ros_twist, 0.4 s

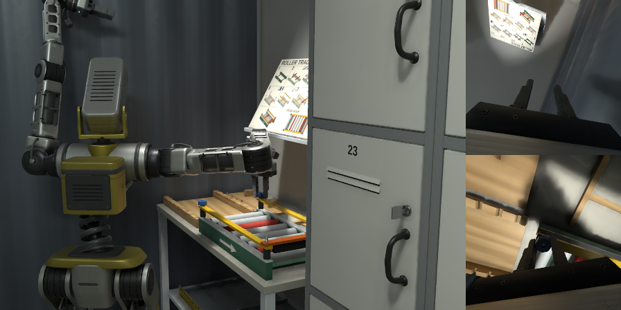R 239 -506 109, 1 -3 -100, -44 -90 2, 27. L 312 44 757, 40 -87 -28, 88 45 -13, 41. Camera -1574 -544 551, 98 8 -16, 7 -100 -1

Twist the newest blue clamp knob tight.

right_twist: {linear: {x: 0.000, y: 0.000, z: 0.000}, angular: {x: 0.04, y: -0.06, z: -2.09}}
right_gripper: {position: 0.019}
left_twist: {linear: {x: 0.000, y: 0.000, z: 0.000}, angular: {x: 0.00, y: 0.00, z: 0.00}}
left_gripper: {position: 0.041}
